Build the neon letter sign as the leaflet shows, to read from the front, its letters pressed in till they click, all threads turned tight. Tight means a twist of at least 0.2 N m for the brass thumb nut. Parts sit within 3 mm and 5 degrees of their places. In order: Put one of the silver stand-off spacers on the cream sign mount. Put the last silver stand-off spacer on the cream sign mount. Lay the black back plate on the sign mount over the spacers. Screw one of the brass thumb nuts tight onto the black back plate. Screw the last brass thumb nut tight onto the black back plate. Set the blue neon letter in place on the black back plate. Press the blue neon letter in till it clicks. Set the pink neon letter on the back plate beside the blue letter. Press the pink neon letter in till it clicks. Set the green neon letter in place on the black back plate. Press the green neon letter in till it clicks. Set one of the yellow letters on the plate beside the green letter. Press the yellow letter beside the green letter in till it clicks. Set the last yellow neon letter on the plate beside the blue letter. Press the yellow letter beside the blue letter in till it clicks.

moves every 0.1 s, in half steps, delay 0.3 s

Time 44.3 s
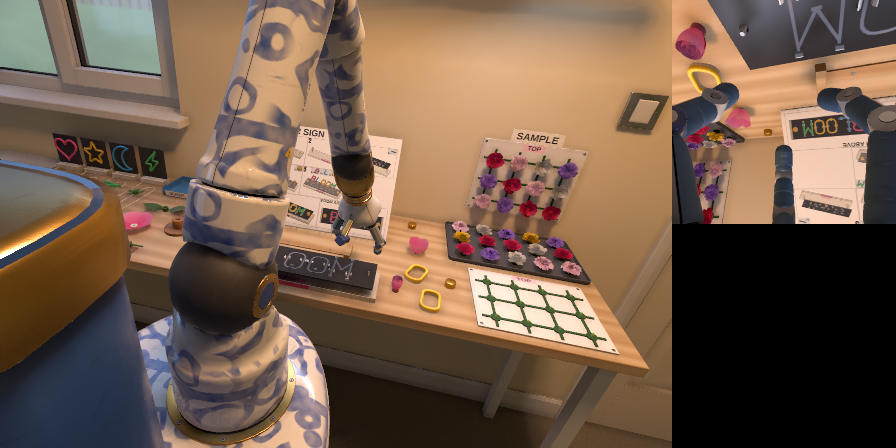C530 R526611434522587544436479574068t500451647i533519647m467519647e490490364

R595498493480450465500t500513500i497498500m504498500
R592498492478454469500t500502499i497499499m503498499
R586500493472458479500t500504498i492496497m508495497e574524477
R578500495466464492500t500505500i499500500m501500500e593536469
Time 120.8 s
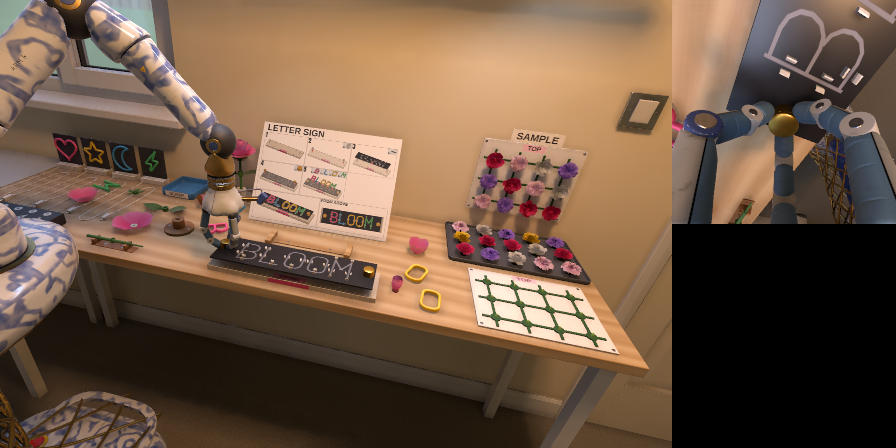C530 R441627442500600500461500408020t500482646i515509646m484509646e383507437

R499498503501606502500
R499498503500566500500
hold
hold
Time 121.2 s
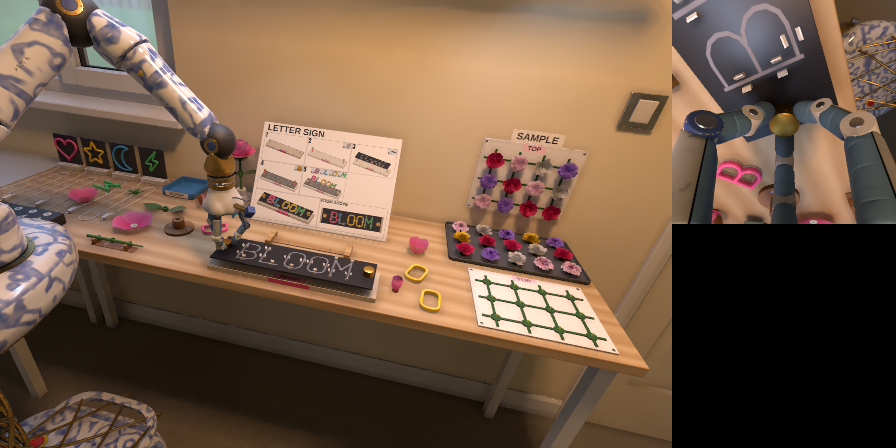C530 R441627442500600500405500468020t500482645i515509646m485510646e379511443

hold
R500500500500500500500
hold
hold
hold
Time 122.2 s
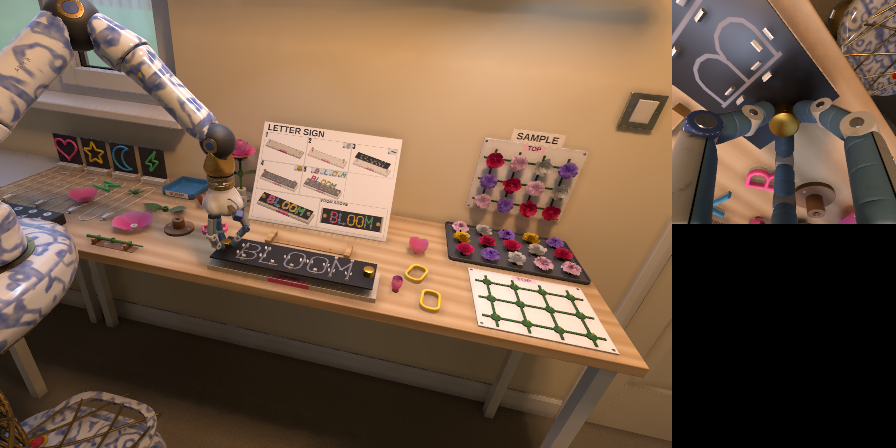C530 R441627442500600500401500489020t500482646i515509646m485509646e377513446

R499498503498466501500t500503499i496498498m504497498
R499498503500434500500t500499500i501500500m500501500
R499498503500402500500t500499500i501500500m499501500
R500498500500388500500t500498500i501499500m498502500
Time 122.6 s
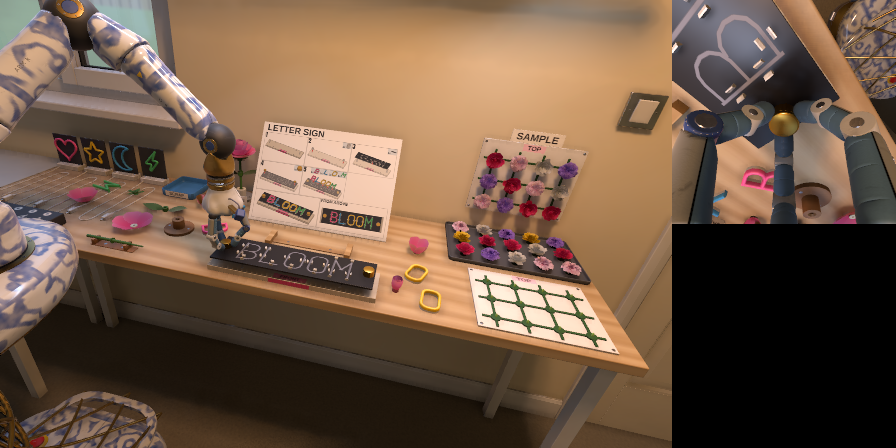C530 R441627442500600500402500481020t500482646i515509646m484509646e377513446

R500500500500384500500t500498500i501499500m498502500
R500500500500386500500t500498500i502499499m498502500
R500500500500386500500
R500498500500386500500i501500499
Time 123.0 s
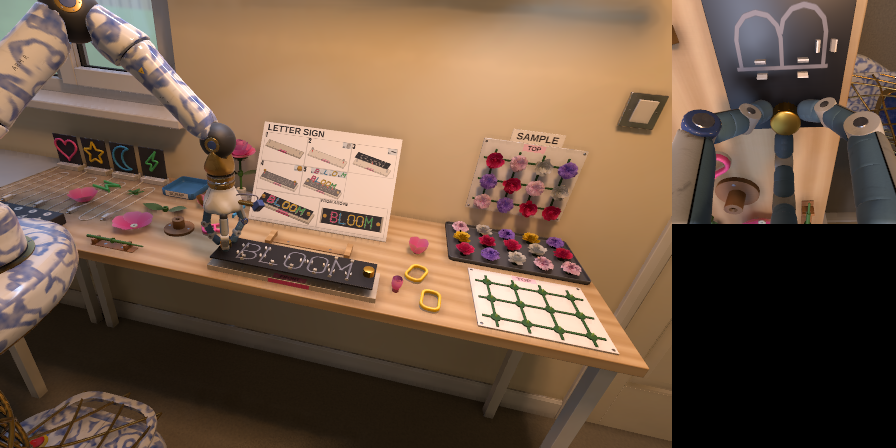C530 R441626442500600500438500421025t500480646i518511647m482510646e380509441

R501498497500386500500t500499500i502501500m499500500
R499500498500386500500t500498500m499500500
R500500500500388500500m498500500
R500498500500388500500i501501500
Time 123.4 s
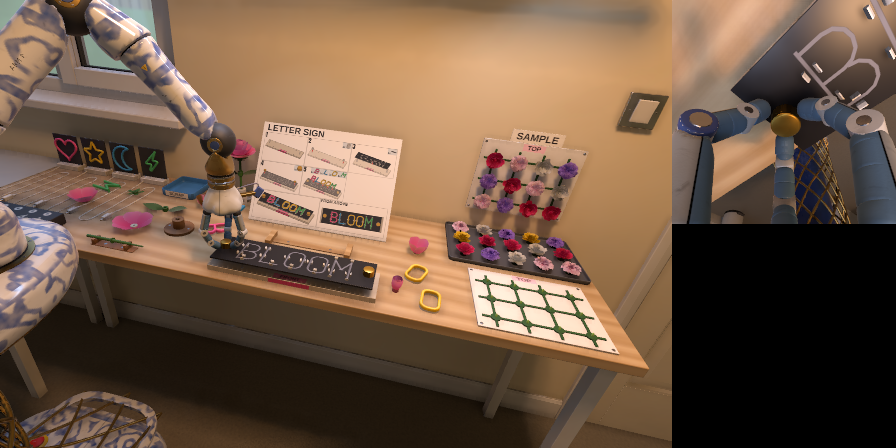C530 R441626442500600500520500402028t500478646i520511646m481512646e384506434

R500500500500386500500t500499500
R502500499500386500500
R502498499500388500500m500501501
R500498500500388500500
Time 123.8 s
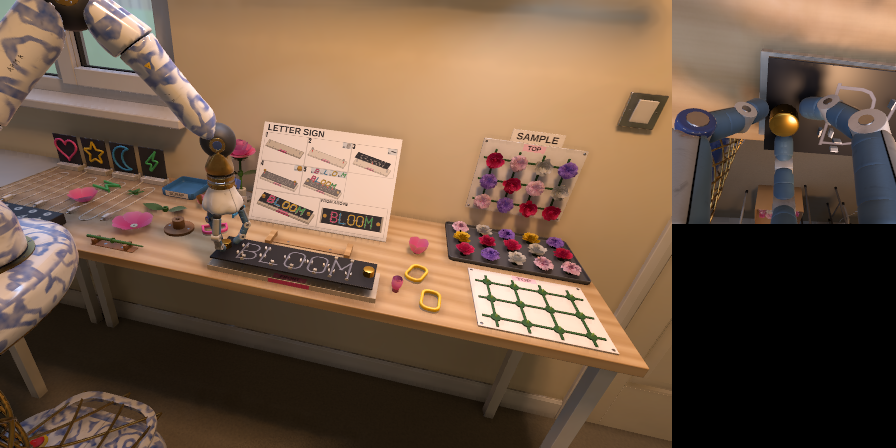C530 R441626442500600500587500451032t500476646i521512646m479512646e388503427

R500500500500386500500
R500500500498386501500
R500500500498388501500
R499500498500388500500
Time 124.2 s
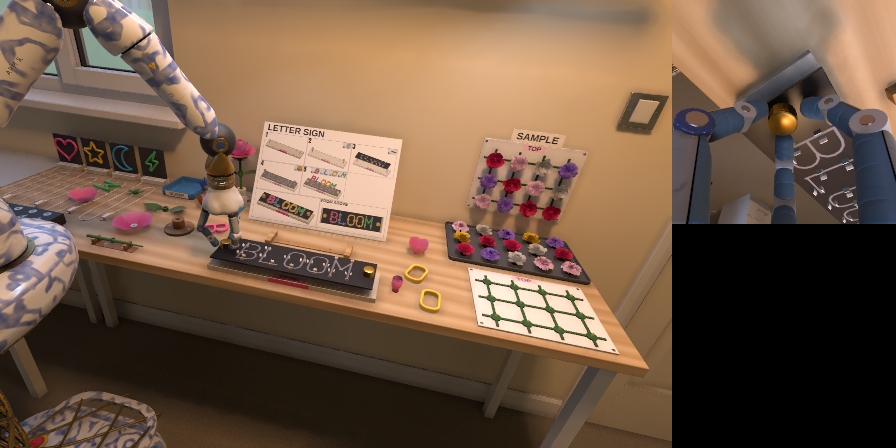C530 R441626442500600500594500534033t500476646i521512646m479513647e392502420

R499500498500386500500
R500500500500386500500
R500500500500388500500
R500500500500388500500
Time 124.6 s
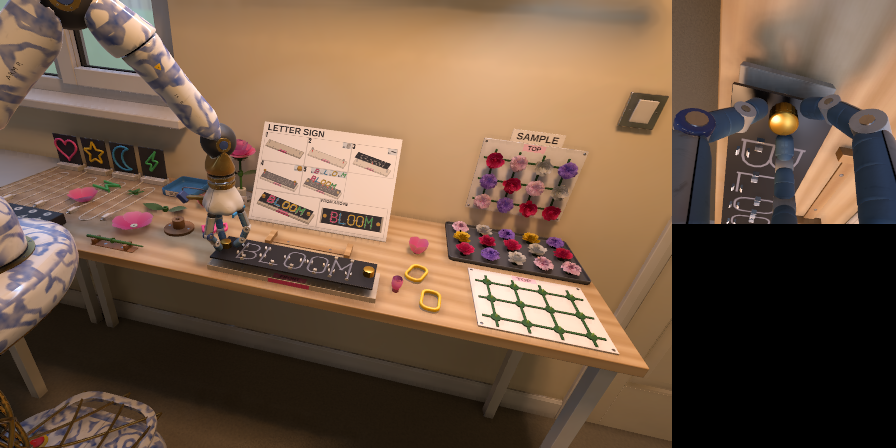C530 R441626442500600499536501593033t500476646i521512646m479513647e396502414

R500500500500386500500e523508464
R500500500500386500500
R499500498500388500500
R499500498498388501500
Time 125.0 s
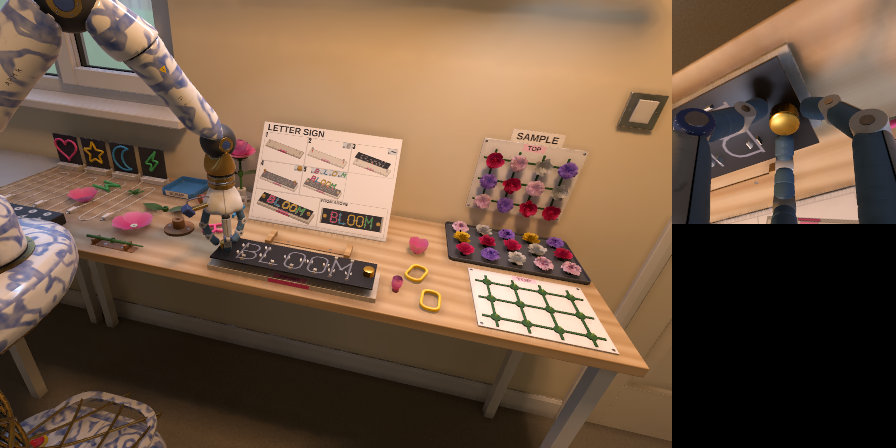C530 R441626442500600500452500588033t500476646i521512646m479513647e400502407

R500500500498386501500
R500500500500386500500
R499500498500388500500
R500500500500388500500
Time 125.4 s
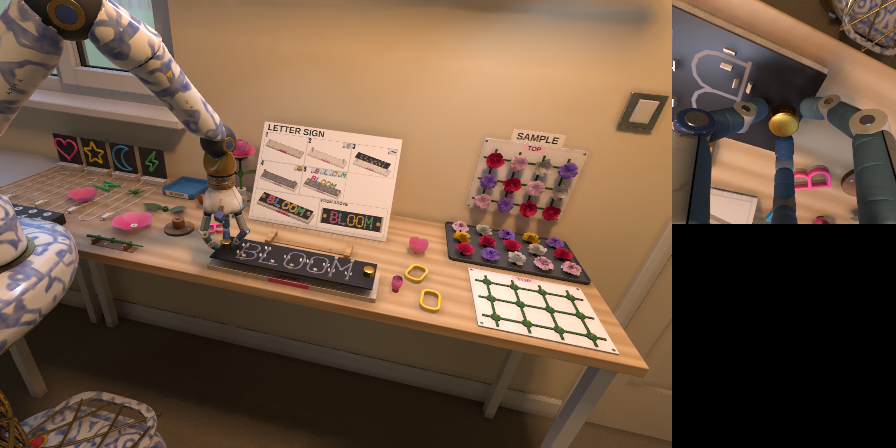C530 R441626442499600499405500532033t500476646i521512646m479513647e404505400

R500500500501394502500
R502500499501434502500
R500500500500478500500
hold
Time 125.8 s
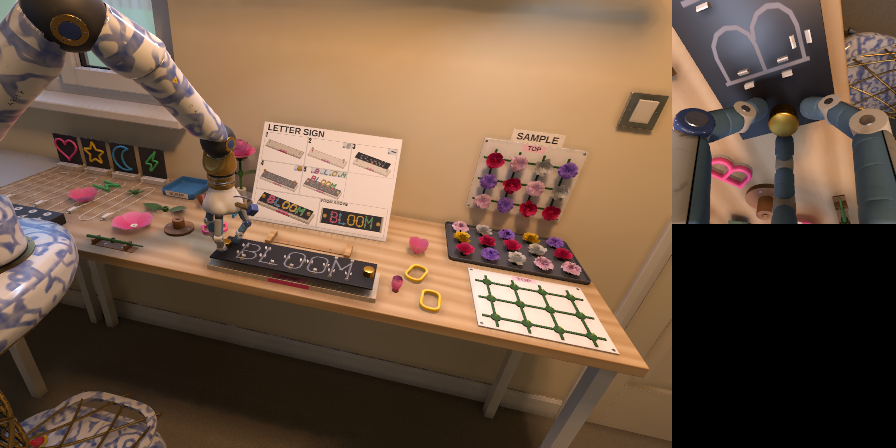C530 R441626442500600499420499441033t500476646i521512646m479513647e408507393

hold
Rt500502501i498499501m503498500
Rt500504501i496498501m505497500
Rt500504500i496498500
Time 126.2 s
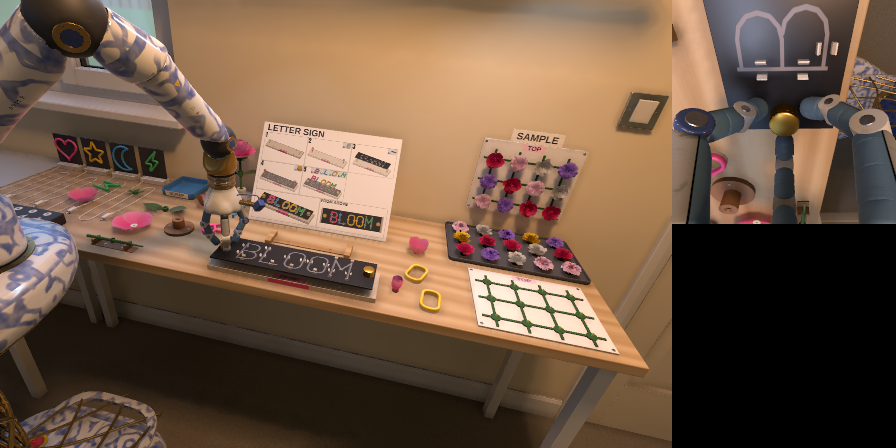C530 R441626442499600499433499426033t500476646i521512646m479513647e410509390

Rt500506500i494497500m505497500
Rt500506500i495497500m501499500
Rt500501500i495497500
Rt500506497i492496496m509494496
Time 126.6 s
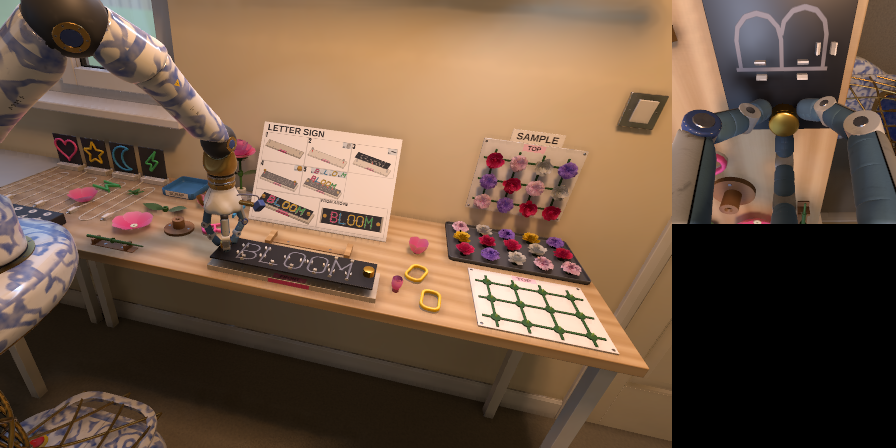C530 R441626442499600499432499426025t500480647i518510647m483511647e410509390

R499500498t500511494i486492491m516490491
R500500500500502500500t500512494i485492491m517490491
R500500500500512500500
R500498500500528500500
R500498500500562500500
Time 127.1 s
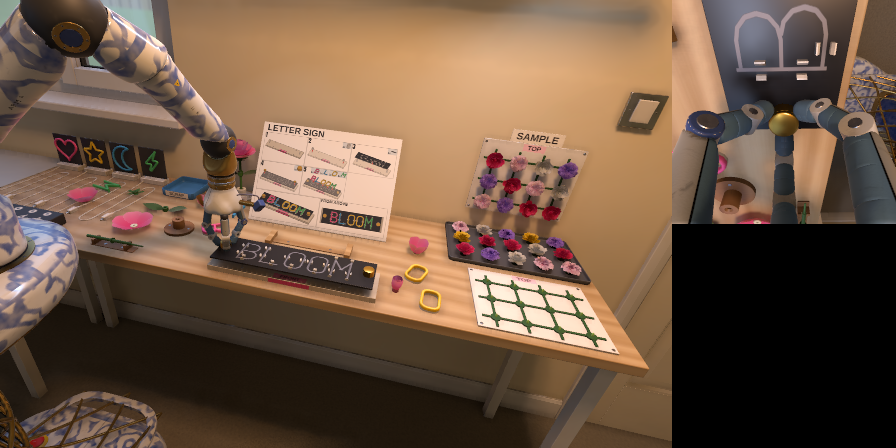C530 R441626442499600500432499426021t500481647i516509647m484510647e410509390

R500498500500594500500i486492492
R500498500500610500500t500512495i485492492m516490491
R500498500500614500500t500513493i483490490m518489489
R500498500500614500500t500515493i481490489m520488488
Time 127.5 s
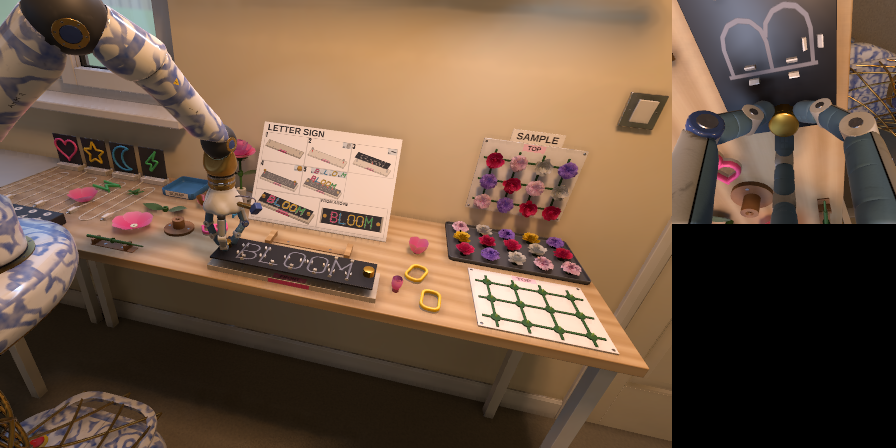C530 R441626442499600500421499438020t500482646i515509647m484510647e409508393

R500498500500614500500t500516492i480489488m521487487
R500498500499614498500
R500498500500614500500
R501498502500614500500
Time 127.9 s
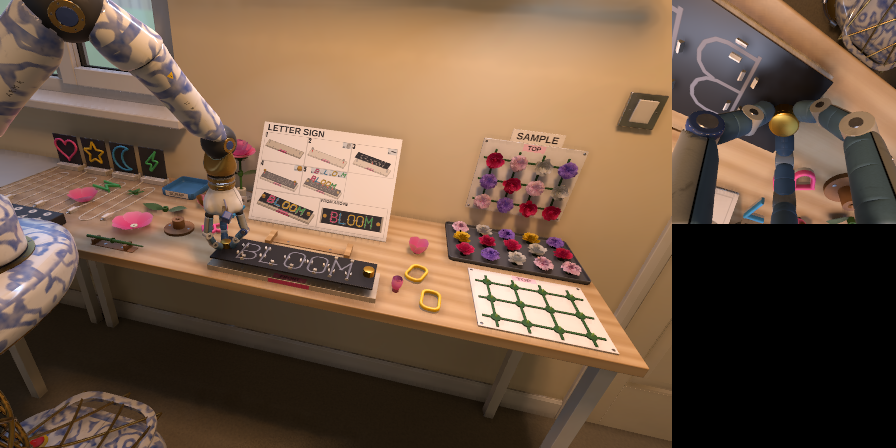C530 R441627442499600500401499516020t500482646i515509647m485510647e404505399

R501498502500612500500
R501498502500612500500
R500498500500614500500
R500498500500614500500
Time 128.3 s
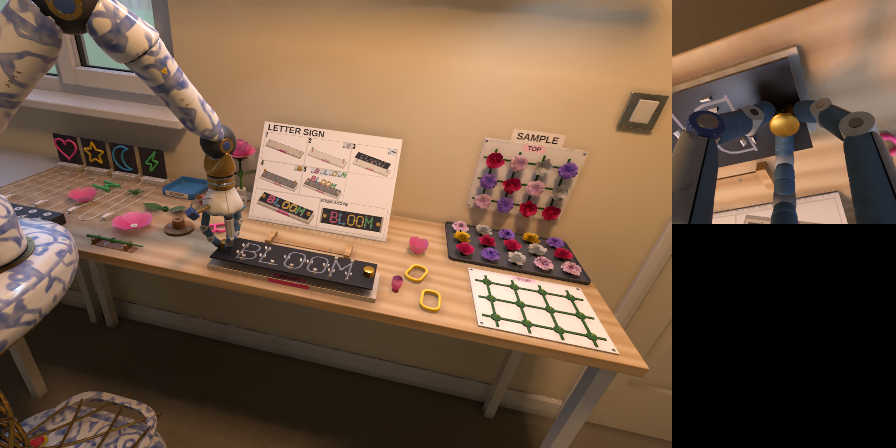C530 R441627442499600500458500591019t500482646i516509647m485510647e400503407

R501498502500614500500
R501498502500612500500e486500524
R501498502500612500500
R500498500500614500500
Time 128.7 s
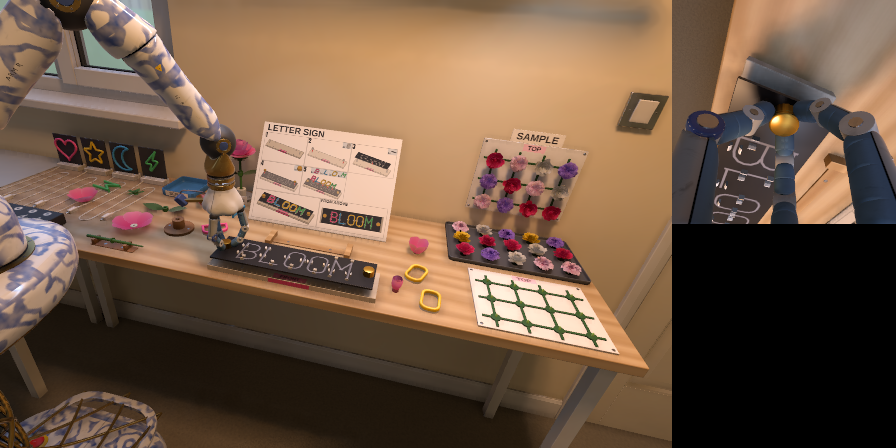C530 R441627442500600500531500595019t500482646i516508647m485509647e396502413

R500498500500614500500
R501498502500614500500
R501498502500614500500
R500498500500612500500
